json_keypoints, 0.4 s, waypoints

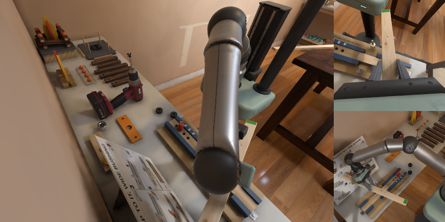R 456 336 156, -67 -3 -74, -31 91 26, 37. Base. Camera 767 381 588, -46 -52 -71, -80 60 8
{"arm": {"points": [537.1, 339.1, 244.8, 465.1, 310.1, 149.0, 447.3, 362.0, 163.4]}, "base": [0.0, 0.0, 0.000]}

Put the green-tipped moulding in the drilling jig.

{"arm": {"points": [528.5, 360.8, 241.9, 466.4, 317.3, 146.0, 439.8, 353.8, 158.1]}, "base": [0.0, 0.2, 0.000]}
